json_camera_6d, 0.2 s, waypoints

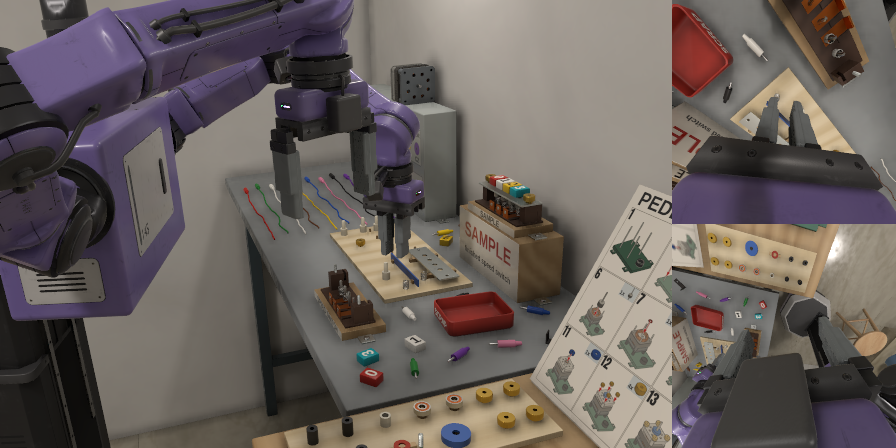R -7 -34 758, 7 94 35, -77 27 -58, 94. L 103 42 1173, 6 94 35, -82 -15 55, 19. Base. Camera 545, -6 -94 -35
{"right": {"position": [-0.007, -0.034, 0.758], "rotation": [0.635, 0.228, -0.739, -0.770, 0.268, -0.579], "gripper": 0.094}, "left": {"position": [0.103, 0.042, 1.173], "rotation": [-0.565, 0.316, -0.763, -0.823, -0.151, 0.547], "gripper": 0.019}, "base": [0.000, 0.000, 0.000]}

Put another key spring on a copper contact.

{"right": {"position": [-0.007, -0.033, 0.758], "rotation": [0.635, 0.228, -0.738, -0.770, 0.268, -0.579], "gripper": 0.094}, "left": {"position": [0.118, 0.059, 1.186], "rotation": [-0.673, 0.298, -0.677, -0.737, -0.190, 0.649], "gripper": 0.019}, "base": [0.000, 0.000, 0.000]}
